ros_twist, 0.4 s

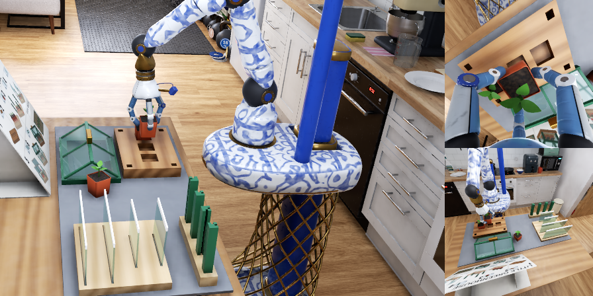R 404 -43 1001, -10 9 -99, 85 52 -4, 51, tips 0 -34 147, 27 16 146, -31 19 146. Base. Camera 702 1729 1873, -27 -85 -46, -96 24 12

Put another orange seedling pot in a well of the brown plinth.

twist: {linear: {x: -0.004, y: 0.003, z: -0.069}, angular: {x: 0.00, y: -0.01, z: 0.01}}
gripper: {position: 0.036}
thumb: {thumb_x: 0.000, thumb_y: 0.000, thumb_z: 0.000}
index: {index_x: 0.000, index_y: 0.000, index_z: 0.000}
middle: {middle_x: -0.003, middle_y: -0.001, middle_z: 0.001}
cmd_vel: {linear: {x: 0.000, y: 0.000}, angular: {z: 0.000}}
